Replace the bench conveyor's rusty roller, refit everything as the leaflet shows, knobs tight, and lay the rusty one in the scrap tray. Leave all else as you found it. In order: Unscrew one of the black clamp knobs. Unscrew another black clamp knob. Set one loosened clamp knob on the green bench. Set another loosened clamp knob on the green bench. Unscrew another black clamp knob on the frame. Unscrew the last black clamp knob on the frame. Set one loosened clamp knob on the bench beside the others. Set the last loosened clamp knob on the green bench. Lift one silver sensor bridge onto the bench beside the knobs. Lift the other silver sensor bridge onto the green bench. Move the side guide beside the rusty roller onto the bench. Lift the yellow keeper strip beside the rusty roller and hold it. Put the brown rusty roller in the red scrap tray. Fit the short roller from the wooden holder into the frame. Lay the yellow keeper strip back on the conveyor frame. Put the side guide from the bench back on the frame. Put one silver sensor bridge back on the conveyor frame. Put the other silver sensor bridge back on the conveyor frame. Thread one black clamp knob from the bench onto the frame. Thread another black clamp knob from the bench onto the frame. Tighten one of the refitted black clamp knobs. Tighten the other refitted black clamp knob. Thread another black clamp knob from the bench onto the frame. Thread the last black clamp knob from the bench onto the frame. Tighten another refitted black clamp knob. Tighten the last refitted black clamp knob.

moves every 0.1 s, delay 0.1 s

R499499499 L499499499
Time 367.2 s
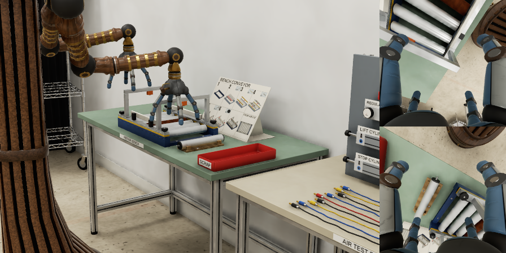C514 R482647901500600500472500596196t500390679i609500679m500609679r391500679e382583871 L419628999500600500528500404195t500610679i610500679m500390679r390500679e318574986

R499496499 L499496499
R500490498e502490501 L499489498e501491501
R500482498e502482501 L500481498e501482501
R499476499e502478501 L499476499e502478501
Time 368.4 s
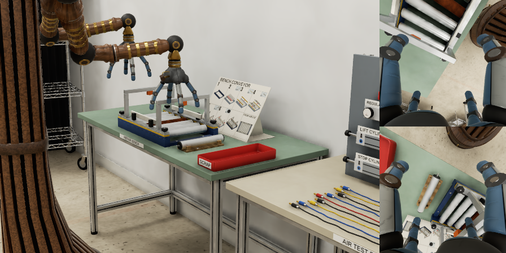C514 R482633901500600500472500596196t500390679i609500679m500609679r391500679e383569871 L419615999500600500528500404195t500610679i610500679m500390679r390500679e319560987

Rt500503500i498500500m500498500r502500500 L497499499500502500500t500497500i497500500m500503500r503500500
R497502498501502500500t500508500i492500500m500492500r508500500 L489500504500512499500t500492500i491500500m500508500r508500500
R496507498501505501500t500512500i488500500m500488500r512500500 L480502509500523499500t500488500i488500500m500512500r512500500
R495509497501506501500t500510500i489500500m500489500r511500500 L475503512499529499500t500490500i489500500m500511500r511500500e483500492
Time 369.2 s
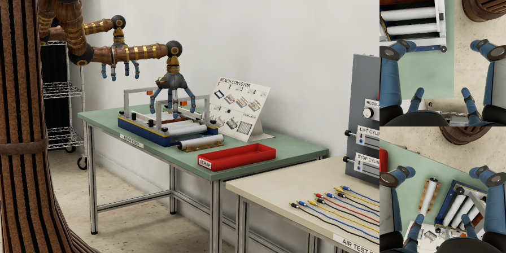C514 R480640901498600503486497599163t500407679i590500679m500590679r410500679e381570870 L405617999502600497468498405163t500593679i589500679m500410679r410500679e308559982

R493514497502509502500t500507500i489500500m500489500r511500500 L476504512500531498500t500493500i489500500m500511500r511500500e487502491
R493514497502509502500t500508500i489500500m500489500r511500500 L478508511500531498500t500492500i489500500m500511500r511500500e491506489
R494513497502508501500t500508500i489500500m500489500r511500500 L479512510500530498500t500491500i488500500m500511500r511500500e493507490
R495511497501507501500t500509500i489500500m500489500r511500500 L483518507500530498500t500491500i488500500m500512500r512500500e494504492
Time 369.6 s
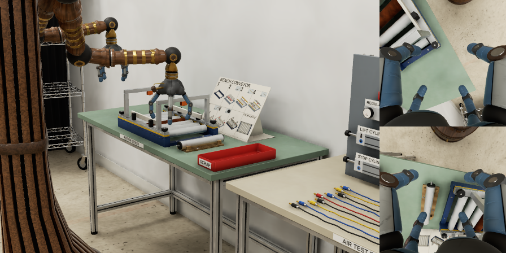C514 R477647900496600506501494600142t500416679i577500679m500577679r423500679e379570870 L395621999504600495427499432142t500585679i576500679m500423679r423500679e301560977

R495510498501507502500t500509500i488500500m500488500r512500500 L488524504500530498500t500491500i488500500m500512500r512500500e499511490
R495510498501506502500t500509500i488500500m500488500r512500500 L494533501500530497500t500491500i489500500m500512500r512500500e502513490
R496509497501506501500t500509500i495500500m500495500r505500500 L499541498500530497500t500491500i495500500m500505500r505500500e502508495
R496507498501505501500t500511500i495500500m500495500r505500500 L500542497501528497500t500489500i496500500m500505500r505500500e505509495
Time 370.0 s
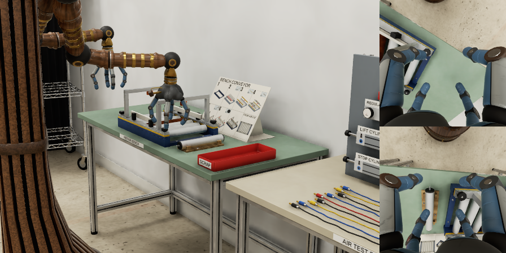C514 R475652900494600508511492599117t500427679i563500679m500563679r437500679e378570869 L391635999505600492404503473116t500573679i563500679m500437679r437500679e300564973

R496507498501504501500t500512500 L500538497501525497500t500488500e509517490
R497506498501504501500t500503500i492500499m500492499r508500499 L500531497501520497500t500497500i492500499m500508499r508500499e508515492
R497505498501504501500t500513497i478500494m500478494r522500494 L500525496501516498500t500487497i477500494m500522494r522500494e505507497
R498503498t500503499i497500499m500497499r503500499 L500518497501512498500t500497499i497500499m500502499r502500499
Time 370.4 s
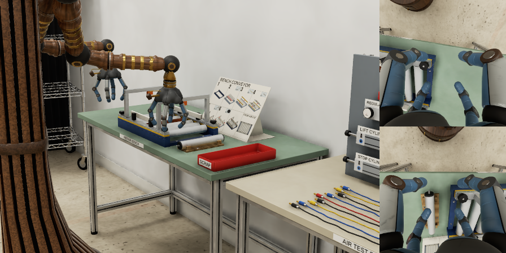C514 R474655899493599510518491598101t500437679i557500679m500557679r443500679e378571869 L391651999506599490401507509100t500563679i557500679m500443679r443500679e302570970

R498502499500502500500t500502500i506500501m500506501r494500501 L500513497500509499500t500498500i506500501m500494501r494500501
L500506498i513500503
L500500499501501499500
R499499498
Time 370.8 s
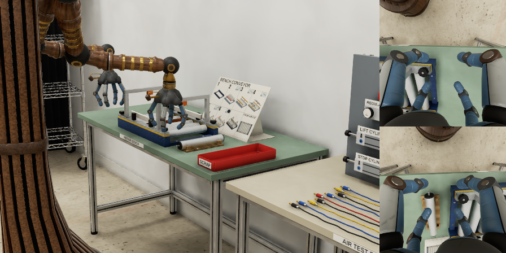C514 R473656899493599510521491597098t500441679i558500679m500558679r442500679e377570869 L392656999507599490402509520098t500559679i558500679m500442679r442500679e304570970

R499499498
Lm500499500r499500500
L499499499
hold
R499499498 L499498498
hold
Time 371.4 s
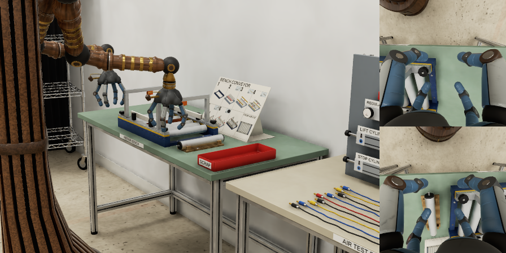C514 R473656899493599510521491597099t500440679i559500679m500559679r441500679e377571869 L391656999507599490402509520099t500559679i559500679m500441679r440500679e303570969

hold
hold
R500499498
R500499497 L500499497
R500499495 L501499496 B501502502
